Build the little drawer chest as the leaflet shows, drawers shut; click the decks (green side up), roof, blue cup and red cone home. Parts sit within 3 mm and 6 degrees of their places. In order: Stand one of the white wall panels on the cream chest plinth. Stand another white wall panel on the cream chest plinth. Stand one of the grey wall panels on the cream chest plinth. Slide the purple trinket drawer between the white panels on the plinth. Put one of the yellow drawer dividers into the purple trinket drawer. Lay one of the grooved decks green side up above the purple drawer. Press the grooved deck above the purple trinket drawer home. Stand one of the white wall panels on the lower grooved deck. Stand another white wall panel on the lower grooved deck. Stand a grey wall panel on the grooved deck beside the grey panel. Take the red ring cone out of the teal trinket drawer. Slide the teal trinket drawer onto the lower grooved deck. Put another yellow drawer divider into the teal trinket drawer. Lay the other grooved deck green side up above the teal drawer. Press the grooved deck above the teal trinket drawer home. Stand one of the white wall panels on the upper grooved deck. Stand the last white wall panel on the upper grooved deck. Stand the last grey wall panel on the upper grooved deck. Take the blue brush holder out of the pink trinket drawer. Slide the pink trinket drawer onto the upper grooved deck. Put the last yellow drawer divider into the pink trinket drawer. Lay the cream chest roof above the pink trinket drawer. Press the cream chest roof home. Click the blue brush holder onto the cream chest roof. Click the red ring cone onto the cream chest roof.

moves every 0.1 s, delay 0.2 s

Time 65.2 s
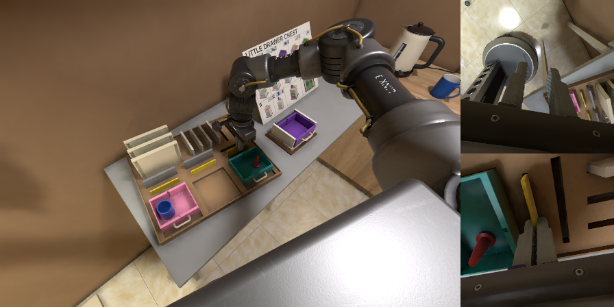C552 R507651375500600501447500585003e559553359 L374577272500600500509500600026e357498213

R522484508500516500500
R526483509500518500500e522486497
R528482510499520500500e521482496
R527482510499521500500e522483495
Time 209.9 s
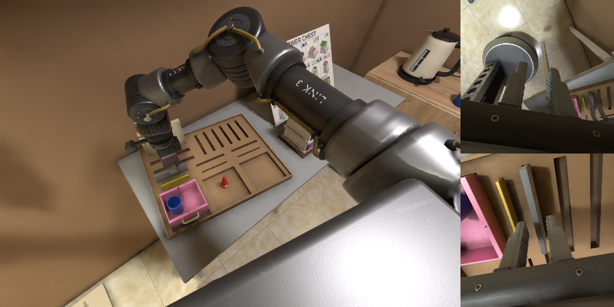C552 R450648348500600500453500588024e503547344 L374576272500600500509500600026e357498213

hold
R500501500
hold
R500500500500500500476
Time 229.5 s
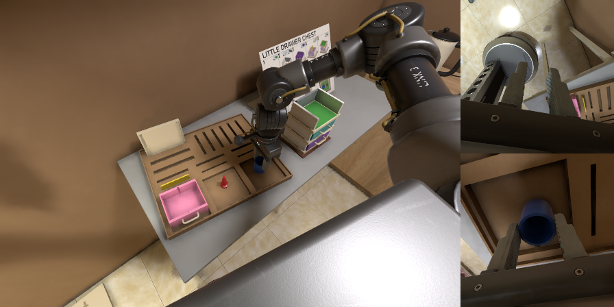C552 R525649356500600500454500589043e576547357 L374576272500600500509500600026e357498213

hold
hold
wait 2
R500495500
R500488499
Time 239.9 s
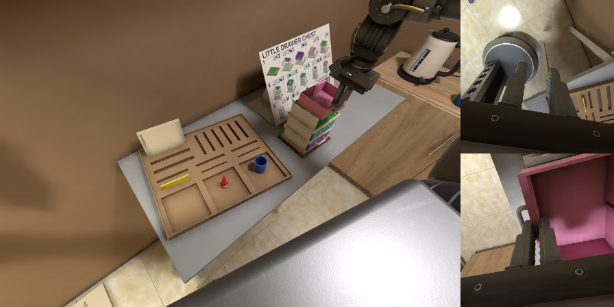C552 R583608382497600502440496580007e618528331 L374576272500600500509500600026e357498213

R499505500
R500505500
R500505500
R500506500499500500500
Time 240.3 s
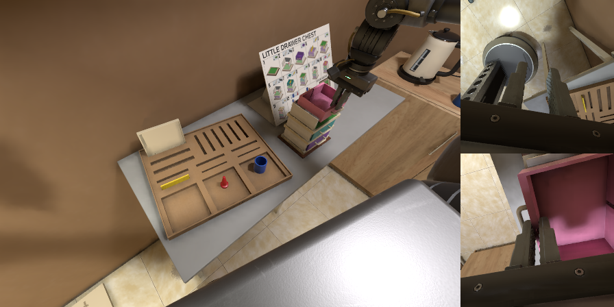C552 R583610382498600502440497580007e617528332 L374576272500600500509500600026e357498213

R500506500
R499505500
R499505500
R500505500500500499500
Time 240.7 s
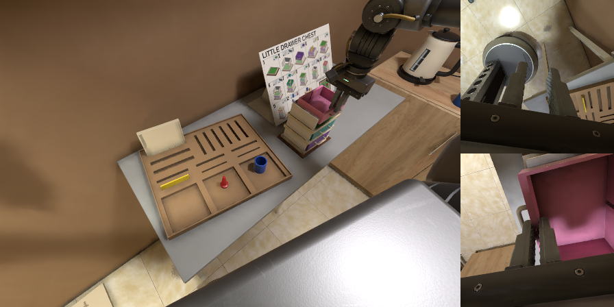C552 R583613382498600501440498580007e617529333 L374576272500600500509500600026e357498213

R500506500
R500506500
R500505500
R500505500
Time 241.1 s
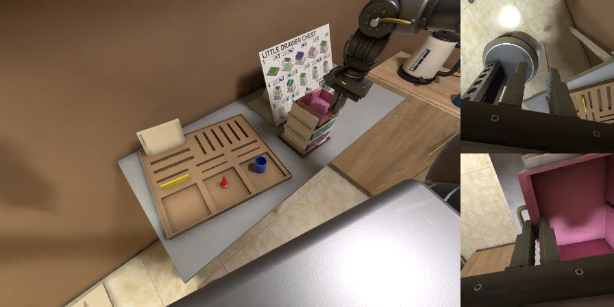C552 R582615383499600501440499580007e616530334 L374576272500600500509500600026e357498213

R500505500499500500500
R500506499
R499505500
R499504500
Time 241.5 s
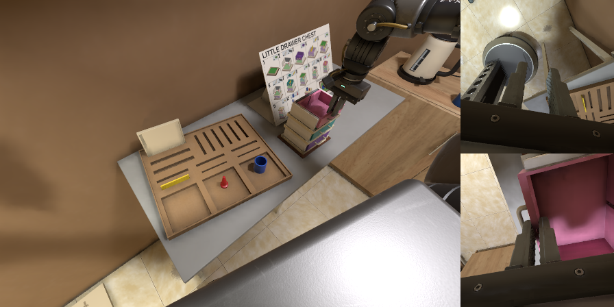C552 R582617383499600500440500580007e616531334 L374576272500600500509500600026e357498213

R500503500
R500503500
hold
R500499500
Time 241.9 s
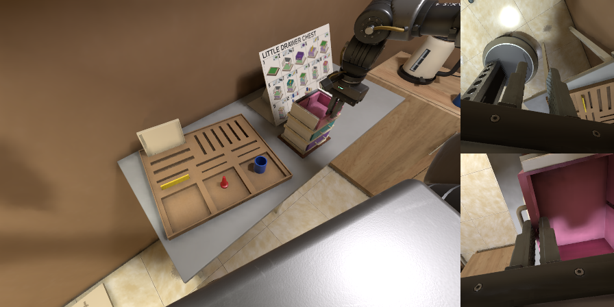C552 R582619383500600500440500580007e615531335 L374576272500600500509500600026e357498213

hold
hold
hold
hold
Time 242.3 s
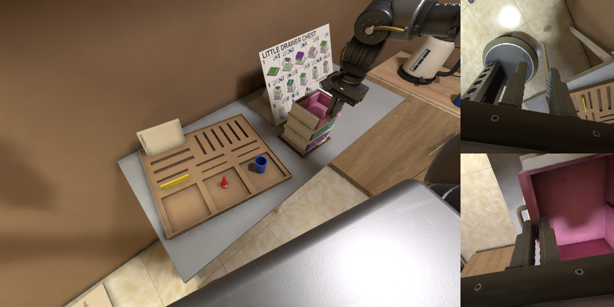C552 R582619383499600500440500580007e615531335 L374576272500600500509500600026e357498213

hold
R500500500500500500510
R500500500500500500506
hold
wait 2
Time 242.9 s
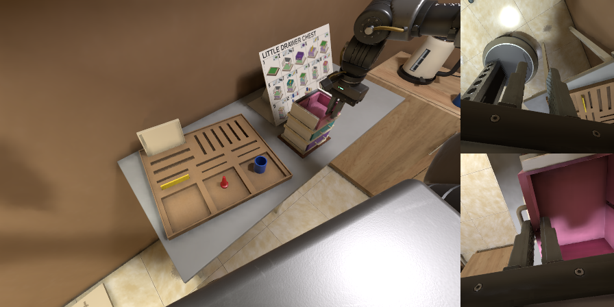C552 R582619383500600500440500580017e615531335 L374576272500600500509500600026e357498213

hold
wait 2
R500494500
R500486500
R499477499
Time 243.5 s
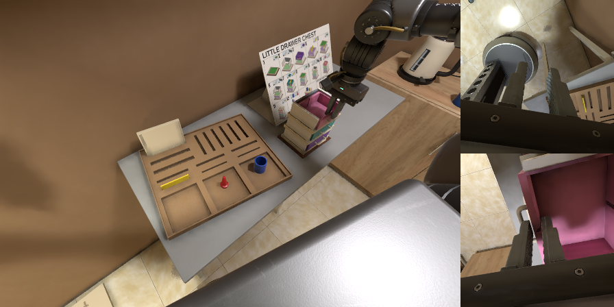C552 R582619383499600500440500580013e615531335 L374576272500600500509500600026e357498213

R496472498500501500509
R486477495
R472487491
R458497486499501499500
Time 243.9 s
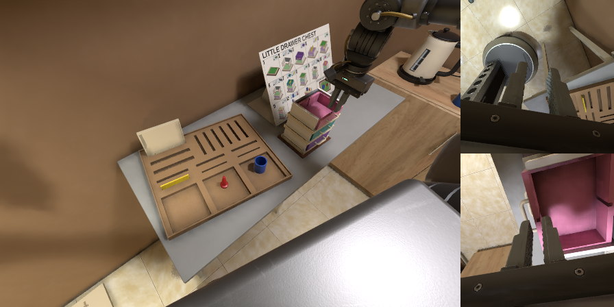C552 R580609382499600500441499580022e615528334 L374576272500600500509500600026e357498213

R449501482e478489514
R445502481500502500500e474488515
R443501480500502501500
R443502480500502501500
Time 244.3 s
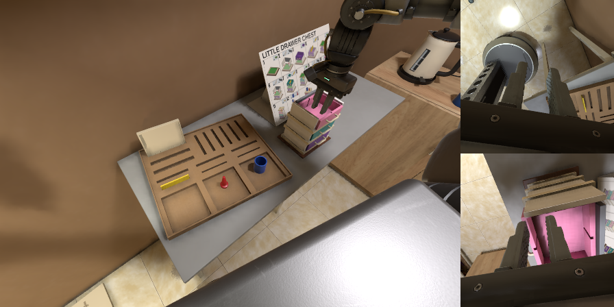C552 R562609376500600500442500581022e607524339 L374576272500600500509500600026e357498213

R442503480500502501500
R442505480500502500500
R442506480499502500500e454493518
R442508480499502501500e451493516
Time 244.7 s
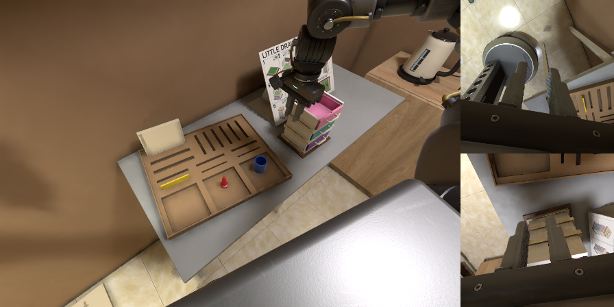C552 R540610368500600501444500583022e593521346 L374576272500600500509500600026e357498213

R443509480500502501500e449498515
R443511480500502501500e447503514
R444513481
R445516482500502500500
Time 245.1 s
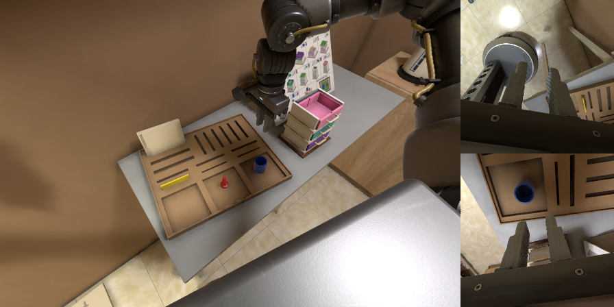C552 R517613360500600500447500585022e573520353 L374576272500600500509500600026e357498213

R445518482500502500500
R446519481500502500500
R446520481500502501500e444514500
R447522481500502501500e445516497
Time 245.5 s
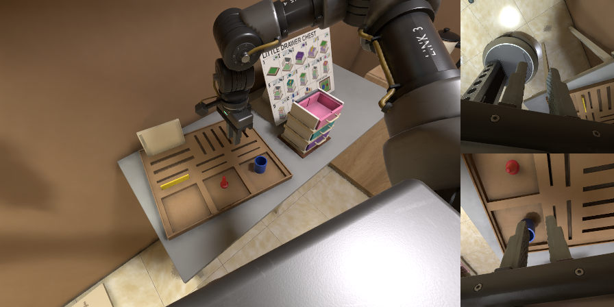C552 R495620353501600500449501586022e550525356 L374576272500600500509500600026e357498213

R447522481500502501500e444517493
R447522482e445519490
R447522482500502500500e446519487
R450521483
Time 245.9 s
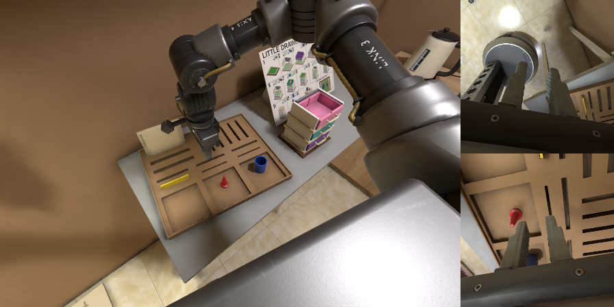C552 R477628347500600500451501587022e533529355 L374576272500600500509500600026e357498213

R455520484501502501500
R467522489501501501500
R478524492
R490522497
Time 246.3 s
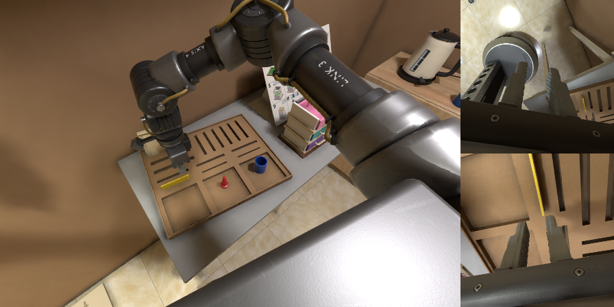C552 R458636340500600500453500588022e513537349 L374577272500600500509500600026e357498213

R497517499
R501510501
hold
hold
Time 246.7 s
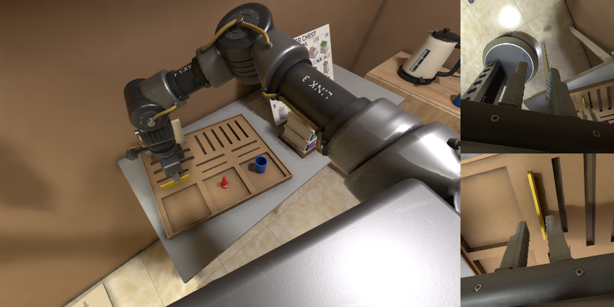C552 R454644339500600500453500588022e507544346 L374576272500600500509500600026e357498213

hold
R500504501
R500510502500501500500
R501517502
R501520501
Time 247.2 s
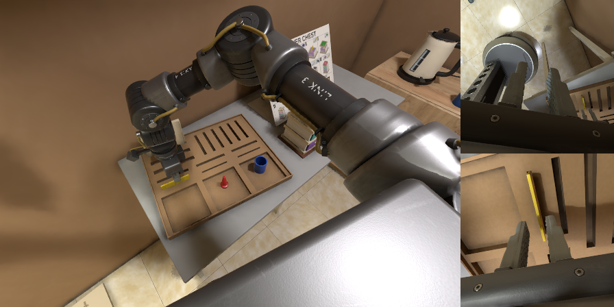C552 R454646340500600500453500588022e506547346 L374576272500600500509500600026e357499213

R500519500
R500514500
R500507500
hold
